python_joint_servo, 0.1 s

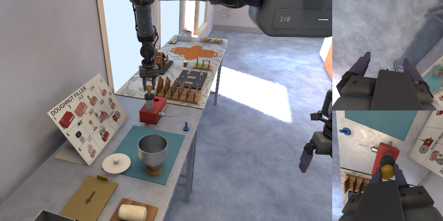R joints -45 95 -87 99 41 -3 73, -149 -598 211, -1 -1 -100, 26 -97 1, 36. L joints 19 -7 -36 88 19 -108 18, 463 -6 270, 0 0 -100, 0 -100 0, 94. Torso joints 721. Base. Camera 1027 -455 827, -84 -4 -54, -5 100 0
right.servo_j([-0.779, 1.661, -1.511, 1.724, 0.712, -0.060, 1.276])
right.gripper.move(0.036)
left.servo_j([0.323, -0.117, -0.634, 1.531, 0.337, -1.877, 0.315])
left.gripper.move(0.094)
torso.move(0.721)
base.move(0.000, 0.000, 0.000)

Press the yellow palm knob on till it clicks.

right.servo_j([-0.778, 1.664, -1.508, 1.725, 0.700, -0.060, 1.271])
right.gripper.move(0.050)
left.servo_j([0.324, -0.117, -0.635, 1.533, 0.336, -1.878, 0.315])
